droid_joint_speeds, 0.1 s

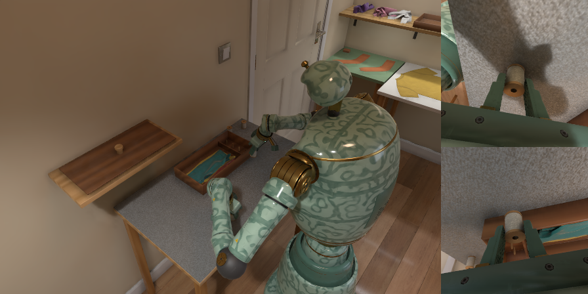R joints 54 25 -63 118 80 -132 117, 461 -89 96, 37 0 -93, -1 100 -1, 29. L joints 10 53 -24 130 94 -104 -12, 325 229 34, -1 -32 -95, 100 0 -2, 29. Torso joints 278. Base. Camera -252 897 1106, 53 -56 -63, -74 -67 -3

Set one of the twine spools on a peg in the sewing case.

[0.10, 0.04, 0.14, -0.17, 0.05, 0.11, -0.26, 0.78, 0.00, 0.00, 0.00, 0.00, 0.00, 0.00, 0.00, 0.78, 0.000, 0.000, 0.000, 0.00]
